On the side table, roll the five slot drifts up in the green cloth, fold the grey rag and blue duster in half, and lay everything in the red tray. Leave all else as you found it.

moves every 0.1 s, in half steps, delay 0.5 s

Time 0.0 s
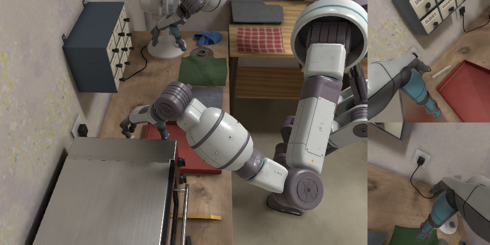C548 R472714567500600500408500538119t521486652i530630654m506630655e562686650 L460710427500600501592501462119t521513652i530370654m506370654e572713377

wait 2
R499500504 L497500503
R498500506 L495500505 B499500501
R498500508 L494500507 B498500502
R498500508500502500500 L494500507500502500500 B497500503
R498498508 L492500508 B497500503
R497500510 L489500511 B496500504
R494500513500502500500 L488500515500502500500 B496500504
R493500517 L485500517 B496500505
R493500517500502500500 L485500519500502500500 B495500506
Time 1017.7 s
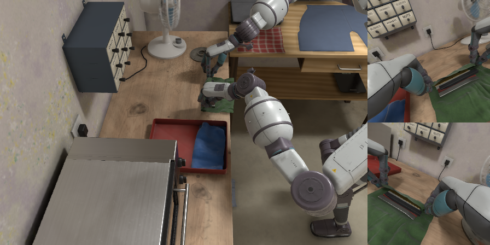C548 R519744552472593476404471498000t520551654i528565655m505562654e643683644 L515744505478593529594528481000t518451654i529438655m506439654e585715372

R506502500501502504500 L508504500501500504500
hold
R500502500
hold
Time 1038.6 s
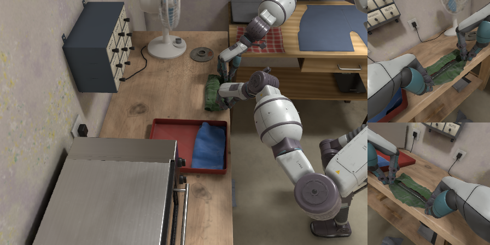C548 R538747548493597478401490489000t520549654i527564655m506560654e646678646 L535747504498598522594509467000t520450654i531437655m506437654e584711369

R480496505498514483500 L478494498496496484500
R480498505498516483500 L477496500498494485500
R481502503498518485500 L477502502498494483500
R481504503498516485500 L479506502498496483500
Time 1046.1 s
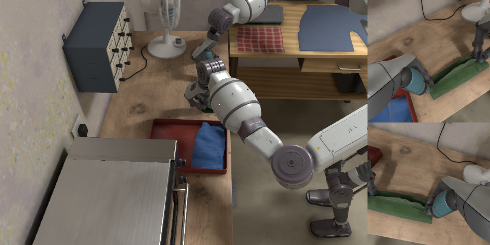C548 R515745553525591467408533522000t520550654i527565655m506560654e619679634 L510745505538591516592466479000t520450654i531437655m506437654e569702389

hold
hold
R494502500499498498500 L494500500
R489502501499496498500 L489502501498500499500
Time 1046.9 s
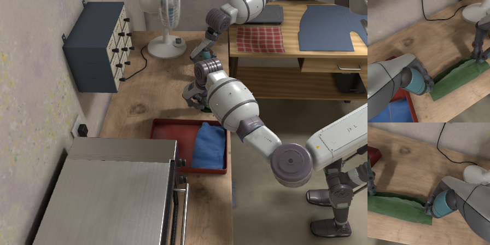C548 R513745553526591468409534522000t520550654i527565655m506560654e617679633 L508745505538591516591465479000t520450654i531437655m506437654e569702389

R489502501 L489502501499500498500
R489504501500498500500 L492504500
R492504500501496498500 L492504500
R492506500 L490504499
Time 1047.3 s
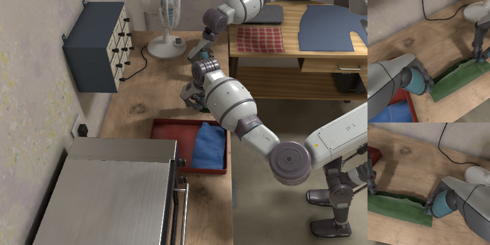C548 R511745553528590468408535519000t520550654i527565655m506560654e615679631 L506746505539591516591465479000t520450654i531437655m506437654e568702391

R489504501501498498500 L490504499501500498500
R491506502501496498500 L492504500
R494502500500498500500 L494502500
hold
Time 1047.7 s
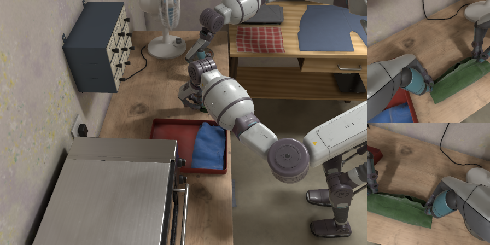C548 R508746553530590468408537517000t520550654i527565655m506560654e613680630 L504746506540590515591463479000t520450654i531437655m506437654e567700392

hold
hold
hold
hold
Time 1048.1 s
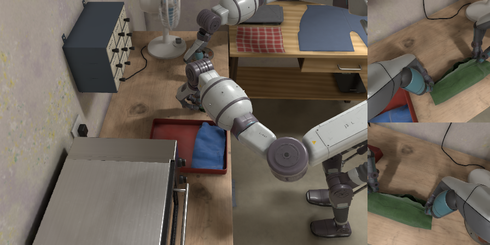C548 R507747553532589469409538514000t520550654i527565655m506560654e612681628 L502747506541590515590463479000t520450654i531437655m506437654e567701394

Lt504480493i498513495m500503498
Lt502499498i499495500m500489501
Lt502522500i499477501m500474502
Lt502530500i499475500m500477501
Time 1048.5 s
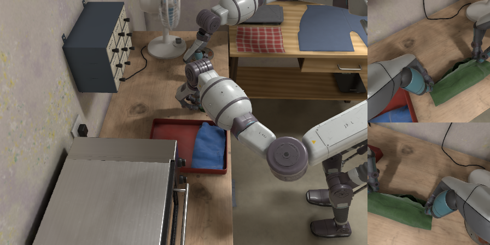C548 R507747553532589469408537515000t520550654i527565655m506560654e612681628 L502747506541590515590463479000t520450654i531437655m506437654e567700394

Lt501528500i499474499m500480500
Lt500513499i500486498m500490499
Lt500503499i500494499
hold
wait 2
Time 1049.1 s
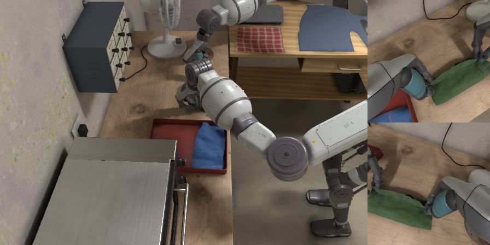C548 R507747553532590469408537515000t520550654i527565655m506560654e612681628 L502747506541590515590463479037t521472654i530415656m506413655e567700394

hold
hold
hold
L501502502499502502500
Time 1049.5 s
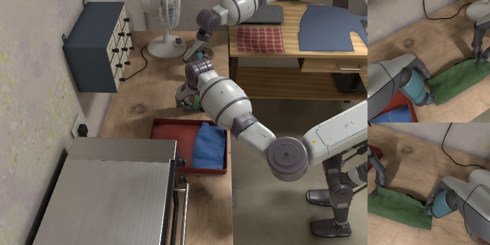C548 R507747553532590469408537515000t520550654i527565655m506560654e612681628 L502747506541590515590463479053t521479653i530406654m506406655e567700394

L501502502499502504500
L503502503499500504500
L501500502499500504500
L501500502499502504500
hold
L499502502
L499504502499498498500
L499504502
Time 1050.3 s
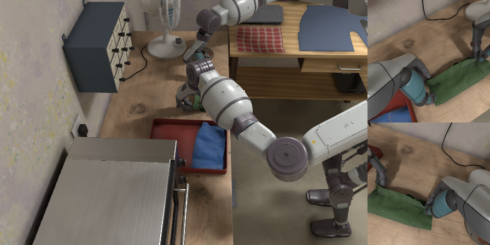C548 R507747553532590469408537515000t520550654i527565655m506560654e612681628 L502747506539591514591465479053t521479653i530406654m506406655e567701394

L499504502499498498500
L499504502497498497500
hold
L501502502498500501500
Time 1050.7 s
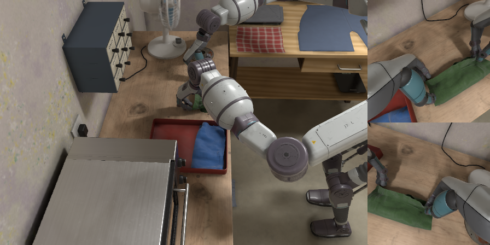C548 R507747553532590469408537515000t520550654i527565655m506560654e612681628 L502747507537592514591466478053t521479653i530406654m506406655e567701394

L501502502499500504500
L501500502499500504500
L502500501499500504500
L502502501498500506500
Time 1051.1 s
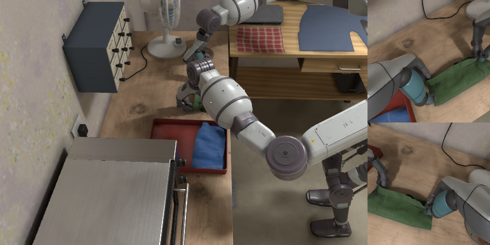C548 R507747553532590469408537515000t520550654i527565655m506560654e612681628 L502748507539591513591463480053t521479653i530406654m506406655e566700395

L501502502
L503502503497500503500
hold
L502500501499500502500
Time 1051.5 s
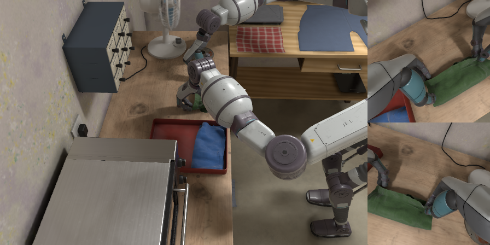C548 R507747553532590469408537515000t520550654i527565655m506560654e612681628 L502748507537592512592465481053t521479653i530406654m506406655e566701395

hold
hold
hold
L499502502501500502500t500497500i500503500m500504500
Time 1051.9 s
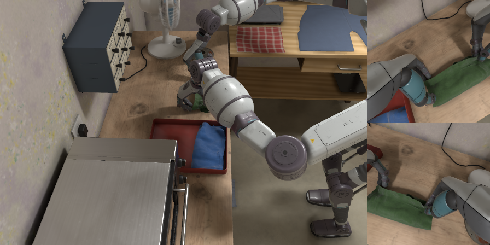C548 R507747553532590469408537515000t520550654i527565655m506560654e612681628 L503749508534593510593468481053t521479653i530406654m506406655e566701395

L499502502501500504500t500493500i500506500m500507500
L499502502500500506500t500490500i500509500m500510500
L499502502502498507500t500490500i500510500m500510500
L501504502502498507500t500491500i500511500m500505500
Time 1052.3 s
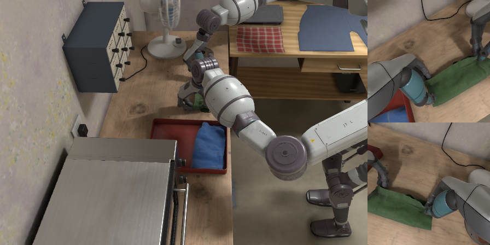C548 R507747553532590469408537515000t520550654i527565655m506560654e612681628 L503749508534594511593468481053t521479653i530406654m506406655e566701395

L501504502502500507500t500493500i500504500m500505500
L502502501t500498500i500504500m500504500
L502502499499500502500t500498500
L504500501
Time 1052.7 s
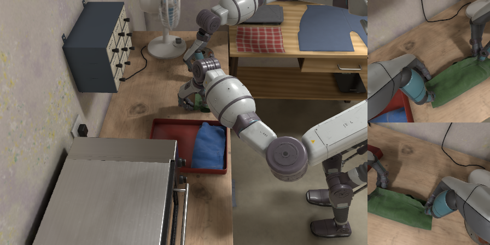C548 R507747553532590469408537515000t520550654i527565655m506560654e612681628 L502749508530595512594472482034t522469653i530415654m506416655e567702394

Lt501490498i500507498m500503499
L504500501t501483495i500512496m500506497
L504500501t501483495i500511497m500507498
L504502501t501491498i500505499m500504499
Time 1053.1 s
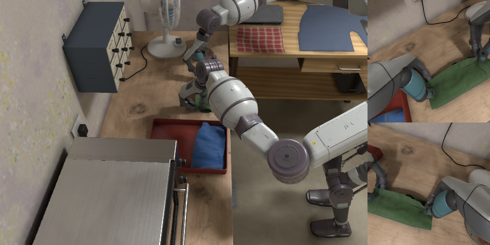C548 R507747553532590469408537515000t520550654i527565655m506560654e612681628 L503750508527596513595476481022t522464653i530422654m506421655e568702393

L504502501t500499500i500501500
Lt500503502i500500501m500500501
Lt500505502i500499501m500499501
Lt500505502
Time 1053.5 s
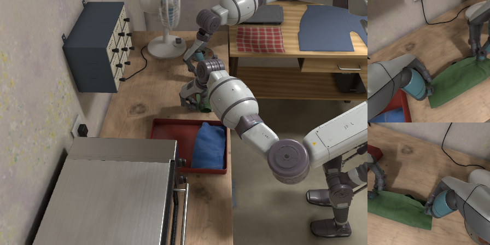C548 R507747553532590469408537515000t520550654i527565655m506560654e612681628 L504750509527596512595476481000t522450649i530431652m506427652e568703393

Lm500500501
Lt499503501i500499501
hold
Lt500502501
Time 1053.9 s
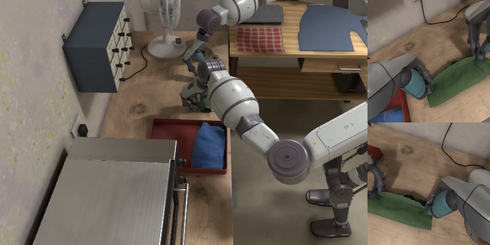C548 R507747553532590469408537515000t520550654i527565655m506560654e612681628 L504750509527596512595476481002t522452651i530430653m506428653e568703393

Lt500499500i500501500m500501500
Lt501492498i500506498m500504499
L500498500t502484495i499510496m500506498
Lt502483494i499511496m500506498
Lm500504498
Lt502485495i500510497m500503499
Li500511496
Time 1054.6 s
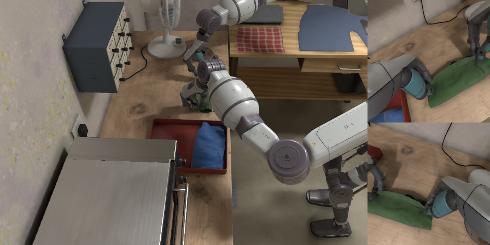C548 R507747553532590469408537515000t520550654i527565655m506560654e612681628 L504750509527596512595476481006t522455653i530430654m506428654e568703393

hold
Lt502485495i500512496m500502500
hold
Li499513495
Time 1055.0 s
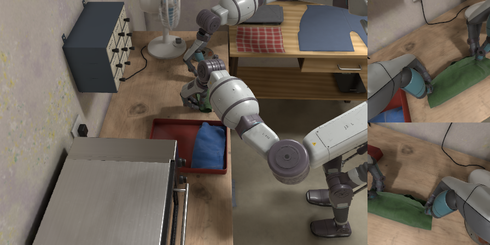C548 R507747553532590469408537515000t520550654i527565655m506560654e612681628 L504750509527596512595476481000t522449651i529432654m506436652e568703393

Lt502485494i499514495m500503499
Lt502485494
hold
Lt502484494
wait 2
Lm501503499
hold
Li499514495
hold
L500498500
L502496501t502483493
L502494499
L502494499
L502494501
L502494501
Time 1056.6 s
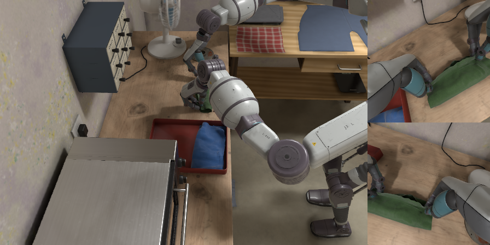C548 R507747553532590469408537515000t520550654i527565655m506560654e612681628 L504750509527596512595476481000t522449652i531433655m506437653e568703393

L502494501
L502494501
L502496501
L502498501
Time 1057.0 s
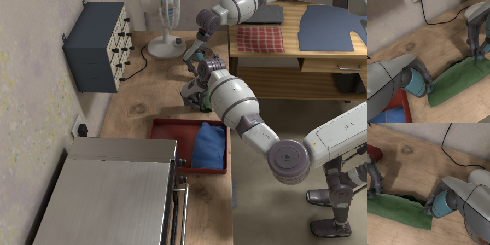C548 R507747553532590469408537515000t520550654i527565655m506560654e612681628 L504748509527596512595476481000t522449652i531433655m506437653e568702392

hold
hold
hold
hold
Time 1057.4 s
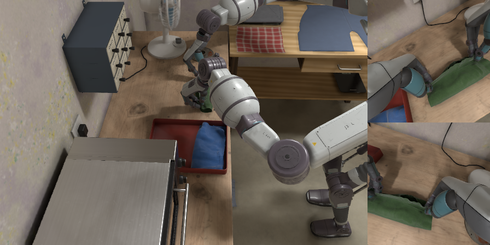C548 R507747553532590469408537515000t520550654i527565655m506560654e612681628 L505747509527596512595476481000t522449652i531433655m506437653e568702392

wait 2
L502502499
L504504499
L504506499
L504506499
L506504500
L508502500e500496494
L510500501
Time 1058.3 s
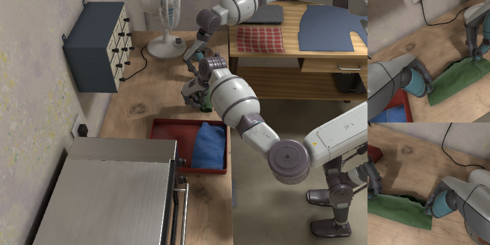C548 R507747553532590469408537515000t520550654i527565655m506560654e612681628 L506748509527596512595476481000t522449652i531433655m506437653e568702392

L511500499
L511500499
L511502499
L510502501
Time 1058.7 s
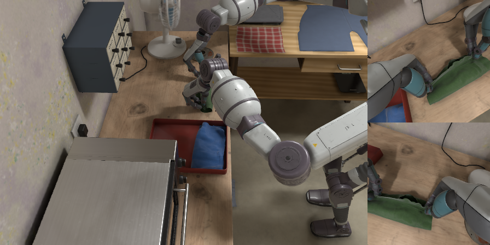C548 R507747553532590469408537515000t520550654i527565655m506560654e612681628 L507748509527596512595476481000t522449652i531433655m506437653e568702391

L508502500
L504500499
hold
hold
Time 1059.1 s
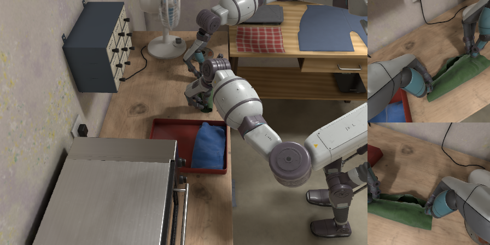C548 R507747553532590469408537515000t520550654i527565655m506560654e612681629 L509748508526596513595476481000t522449652i531433655m506437653e569703390

hold
hold
Lt502487495i499510495m500500499
Lt500505500i499493500m499486502
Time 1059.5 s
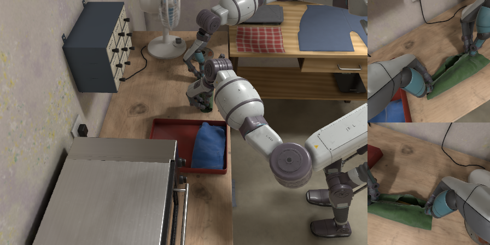C548 R507747553532590469408537515000t520550654i527565655m506560654e612681629 L510749508527596512595476481000t522449652i531433655m506437653e569703390

Lt500526502i499474501m500477502
Lt500534502i499470500m500474501
Lt500528501m500483500
Li500486499m500486500
Lt500504500
L500500500t500501500i500499500
hold
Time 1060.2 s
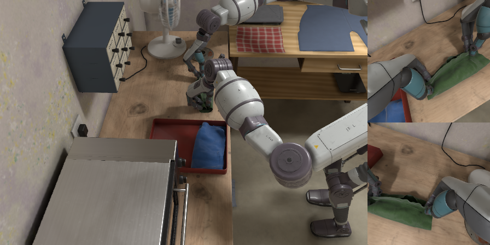C548 R507747553532590469408537515000t520550654i527565655m506560654e612681629 L510749508527596512595476481035t522469654i530413655m506416654e569703390

hold
hold
hold
L500500500501500502500
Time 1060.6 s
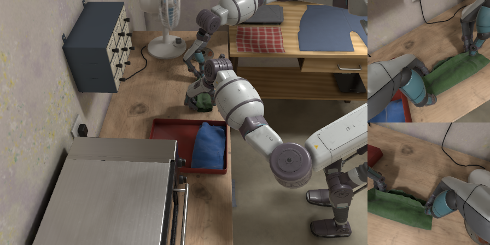C548 R507747553532590469408537515000t520550654i527565655m506560654e612681629 L510749508527596512595476481062t521483653i530400654m506402654e569703390

L498498499500500506500
L498498499502500509500
L498498501502500509500
L498500499502500509500
L498498499502500509500
L496500499
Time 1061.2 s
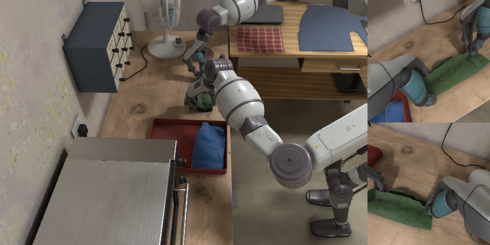C548 R507747553532590469408537515000t520550654i527565655m506560654e612681629 L510749508525596513596478481061t521483653i530401654m506402654e569703389

L494502500501500498500
L491502502500500494500
L491502502498500493500
L491502502498500493500
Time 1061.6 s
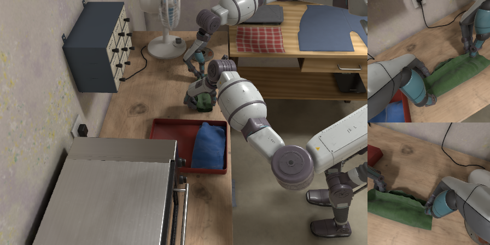C548 R507747553532590469408537515000t520550654i527565655m506560654e612681629 L509748508519597514597484481061t521483653i530401654m506402654e570704388

L492502500498500491500
L492502498
L492502498499500498500
hold
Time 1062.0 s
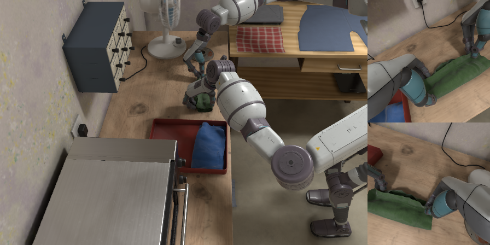C548 R507747553532590469408537515000t520550654i527565655m506560654e612681629 L508748508521597514596482481061t521483653i530401654m506402654e570704389

L496500501501500498500
L494502498
L494502498
L494500498
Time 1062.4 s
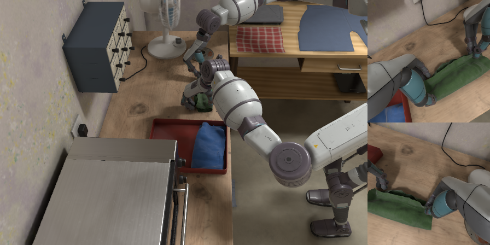C548 R507747553532590469408537515000t520550654i527565655m506560654e612681628 L506749508525596513596477481061t521483653i530401654m506402654e569703391

L494500500
L494500500
L494500500
hold
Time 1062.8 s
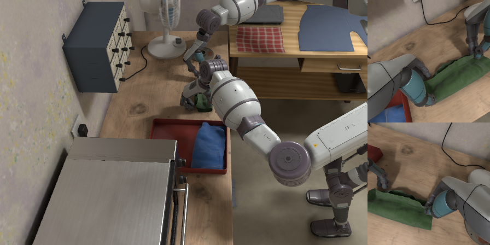C548 R507747553532590469408537515000t520550654i527565655m506560654e612681629 L505749508526596513595477481061t521483653i530401654m506402654e568703391

hold
L498500499
hold
hold
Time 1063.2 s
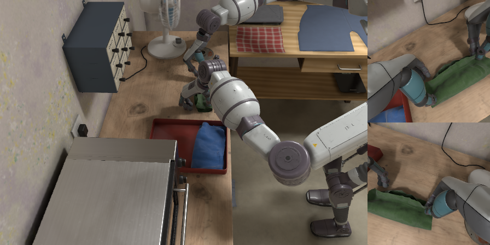C548 R507747553532590469408537515000t520550654i527565655m506560654e612681629 L504749508526596513595477481061t521483653i530401654m506402654e568703392

hold
L498498499499500496500
L498496501497500489500e491486512
L496496501497500487500
L496496501497500487500
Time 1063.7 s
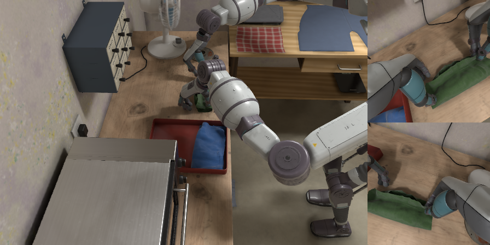C548 R507747553532590469408537515000t520550654i527565655m506560654e612681629 L504749508526596513595477481061t521483653i530401654m506402654e568703392

L496498501497500487500
R500500500 L495494503497500487500
L496496501498500485500
L496496499497500487500
